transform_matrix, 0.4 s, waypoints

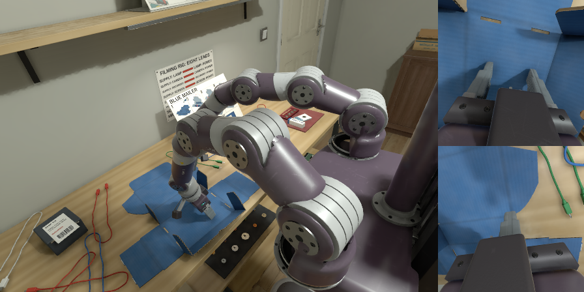R 621 -88 74, 21 5 -98, -21 -97 -9, 0. L 467 35 18, -7 -30 -95, -98 21 0, 65. Base. Camera 24 469 751, 50 -64 -58, -82 -56 -9
right matrix: 0.955 -0.208 0.213 0.621 -0.222 -0.974 0.046 -0.088 0.198 -0.091 -0.976 0.074; gripper: 0.000
left matrix: -0.204 -0.977 -0.066 0.467 -0.930 0.214 -0.299 0.035 0.306 0.001 -0.952 0.018; gripper: 0.065
base: 0.000 0.000 0.000

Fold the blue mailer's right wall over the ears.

right matrix: 0.953 -0.207 0.222 0.625 -0.222 -0.974 0.046 -0.088 0.206 -0.093 -0.974 0.056
left matrix: -0.200 -0.977 -0.073 0.465 -0.930 0.212 -0.299 0.035 0.308 0.008 -0.951 0.006; gripper: 0.066
